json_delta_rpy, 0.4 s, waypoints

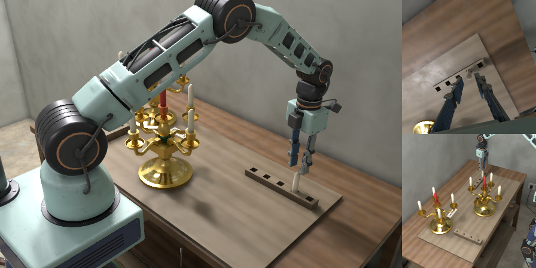R 627 -129 933, 0 0 -100, -25 -97 0, 35. Base. Camera -275 -615 1613, 62 60 -51, 70 -71 1

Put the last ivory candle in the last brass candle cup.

{"arm": {"position": {"x": -0.3, "y": -0.6, "z": -54.3}}, "base": {"forward": 0.1, "left": 0.1, "turn_left": 0.0}}
